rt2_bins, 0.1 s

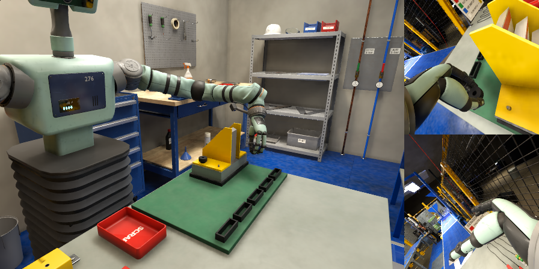R 387 -234 523, 82 57 -7, 57 -82 -2, 81, tips 13 -10 103, 18 89 104, 3 90 105. L 585 313 90, -11 -13 -99, -77 64 0, 21, tips 13 -20 105, 17 -53 106, 3 -55 105. Base. Camera 880 -461 401, -53 80 -30, 83 55 0

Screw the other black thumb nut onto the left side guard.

0 128 129 128 128 128 128 0 128 128 128 128 128 128 128 128 128 116 136 132 127 128 154 236 128 128 128 128 128 128 128 128 128 128 128 128
